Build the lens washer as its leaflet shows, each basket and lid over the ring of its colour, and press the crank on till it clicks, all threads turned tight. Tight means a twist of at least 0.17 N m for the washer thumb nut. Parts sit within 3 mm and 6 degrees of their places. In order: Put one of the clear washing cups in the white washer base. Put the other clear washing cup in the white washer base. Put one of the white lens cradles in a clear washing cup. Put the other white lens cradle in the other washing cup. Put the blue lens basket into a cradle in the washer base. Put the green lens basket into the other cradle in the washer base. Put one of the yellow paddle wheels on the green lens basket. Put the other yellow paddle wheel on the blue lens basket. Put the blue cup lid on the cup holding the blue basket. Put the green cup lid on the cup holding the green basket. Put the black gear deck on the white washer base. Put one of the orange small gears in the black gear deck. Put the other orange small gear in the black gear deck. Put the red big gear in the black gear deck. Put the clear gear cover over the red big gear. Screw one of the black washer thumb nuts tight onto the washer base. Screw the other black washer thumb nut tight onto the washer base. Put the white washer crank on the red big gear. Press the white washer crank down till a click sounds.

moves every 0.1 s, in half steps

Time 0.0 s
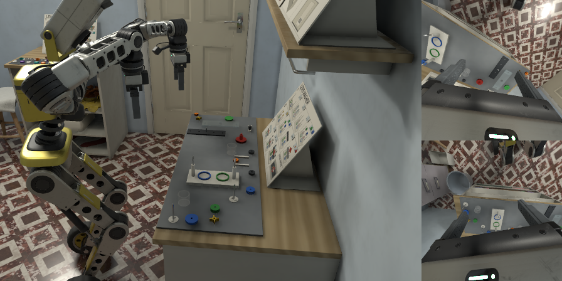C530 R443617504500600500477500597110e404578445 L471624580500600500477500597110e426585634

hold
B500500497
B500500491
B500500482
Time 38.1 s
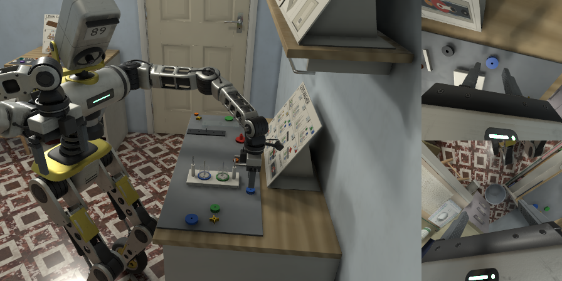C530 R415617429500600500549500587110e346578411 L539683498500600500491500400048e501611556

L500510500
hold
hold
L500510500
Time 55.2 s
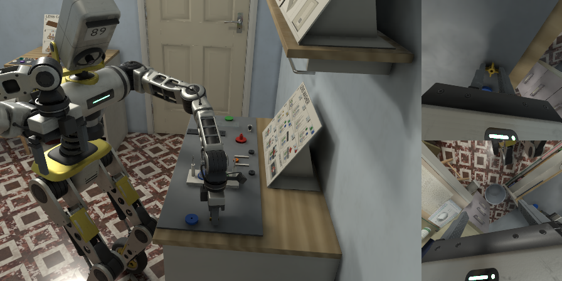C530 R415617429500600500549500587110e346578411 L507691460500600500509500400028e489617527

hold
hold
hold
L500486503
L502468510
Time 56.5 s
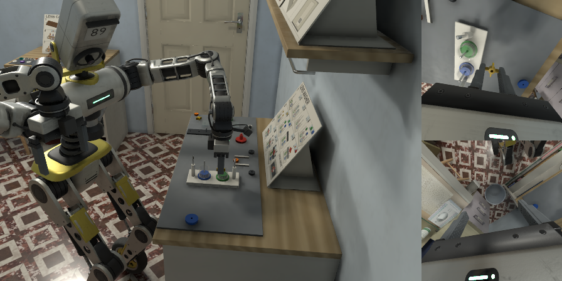C530 R415617429500600500549500587110e346578411 L512668498500600499495499400029e500598565

L515482592501508501500
L512494575
L507506548
L505512524
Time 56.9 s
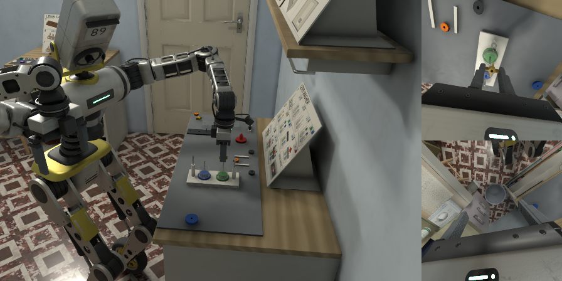C530 R415617429500600500549500587110e346578411 L515667512500600500492499400029e499598581

L502510510
hold
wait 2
L501502499
L501504499
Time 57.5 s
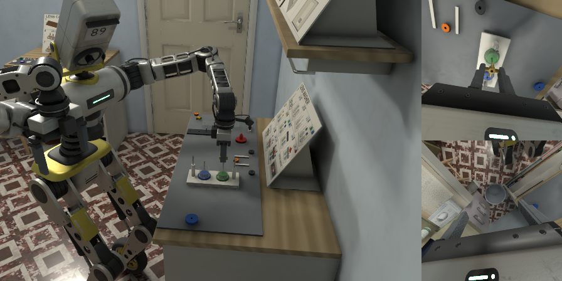C530 R415617429500600500549500587110e346578411 L515668513500600500492500400029e499598582

L500508500
L500510500
L500510500
L500512500
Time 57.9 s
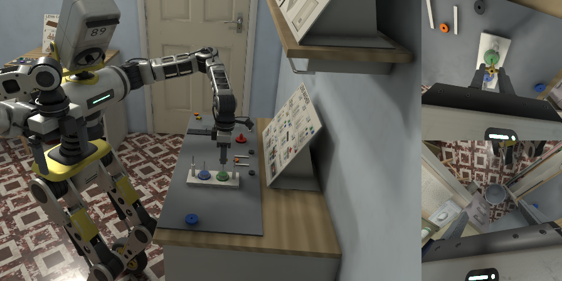C530 R415617429500600500549500587110e346578411 L515670513500600500492500400029e500599581

L500512500
L500510500
L500510500
L500512500
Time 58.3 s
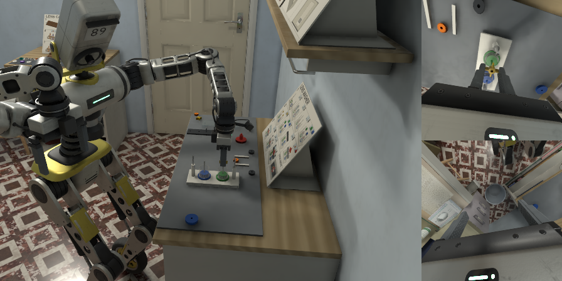C530 R415617429500600500549500587110e346578411 L515672513500600500492500400029e500600581

L500512500
L500510500
L500510500
L500512500
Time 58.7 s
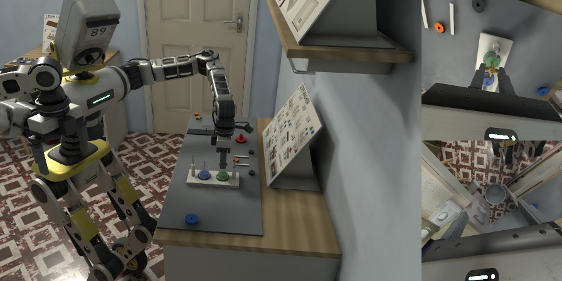C530 R415617429500600500549500587110e346578411 L515675513500600500492500400029e500602581

L500512500
L500510500
L500510500
L500510500
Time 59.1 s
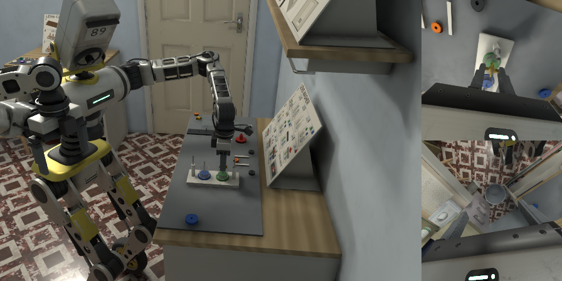C530 R415617429500600500549500587110e346578411 L515677513500600500492500400029e500603581

hold
hold
hold
L500498500500500500515
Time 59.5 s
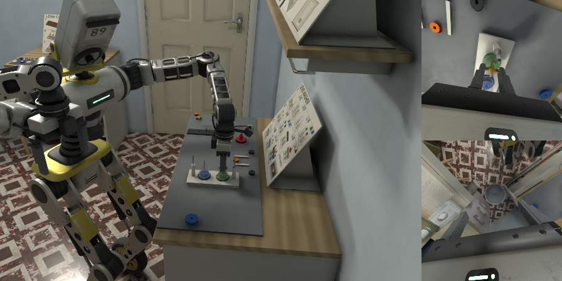C530 R415617429500600500549500587110e346578411 L515678513500600500492500400029e500603581

hold
L500500500
hold
L500494500
L501478501
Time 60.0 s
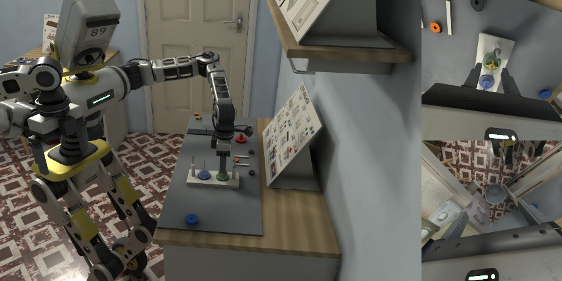C530 R415617429500600500549500587110e346578411 L515678513500600500492500400044e500603581

L499456510500502500500
L493432524500504500500
L490426548500508500503e481466551
L485444577500514500500
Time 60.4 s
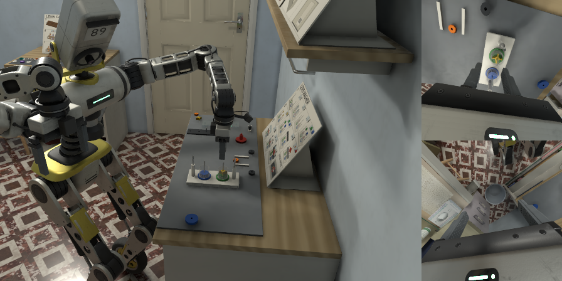C530 R415617429500600500549500587110e346578411 L514664518500600500489500401047e498597588

L480474599501520501500
L477500611501526501500
L479514615500530500500
L477520617500534500500
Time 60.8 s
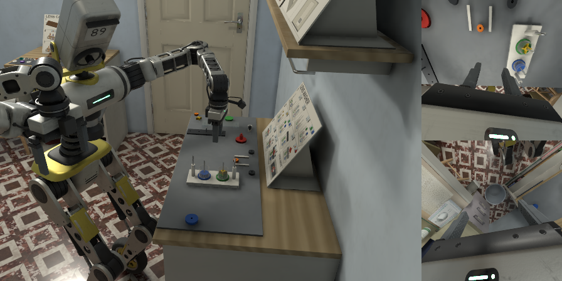C530 R415617429500600500549500587110e346578411 L509662542500600499470499405047e488601611

L476522615501538501500
L476522615503542500500
L476522615503542500500
L476522615501542501500
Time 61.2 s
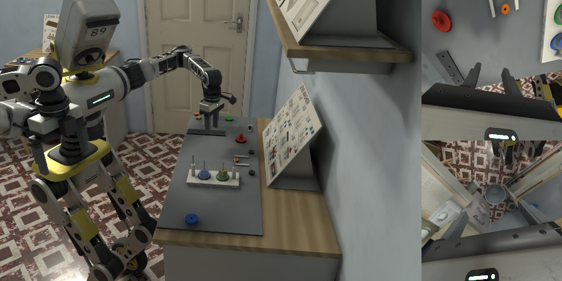C530 R415617429500600500549500587110e346578411 L504667568500600500442500418047e468612631

L479522615501544501500
L479522615500544500500e393550539
L476522615501542501500e392552529
L476522615503538500500
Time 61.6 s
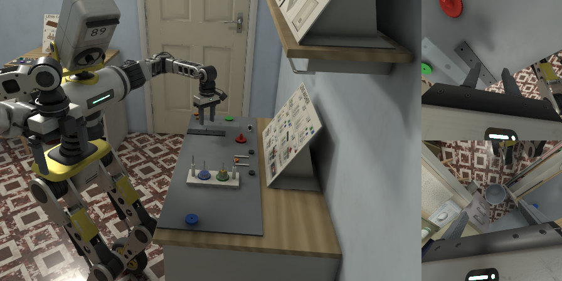C530 R415617429500600500549500587110e346578411 L498672593500600499419499441047e444623641

L477522617503534500500
L477522617501532501500
L479522615500528500500e429514499
L478522612500522500500e438514496
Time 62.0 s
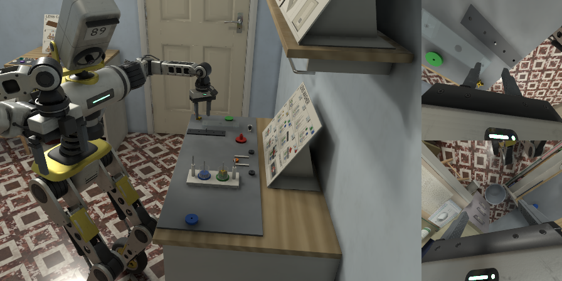C530 R415617429500600500549500587110e346578411 L493677619500600500407500462047e425627642

L478522604500516500500e455506495
L482524588503508500500e467502496
L487522565503504500500
L494518538
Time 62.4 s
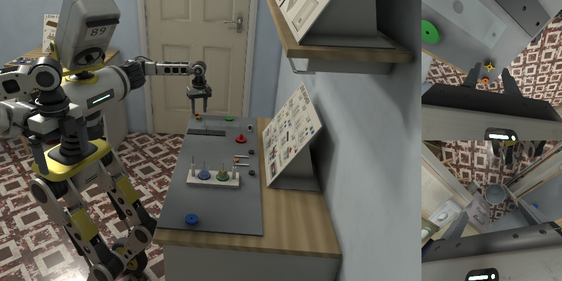C530 R415617429500600500549500587110e346578411 L489682638500600500405500470047e417628641

L498514517
L497508506
hold
hold
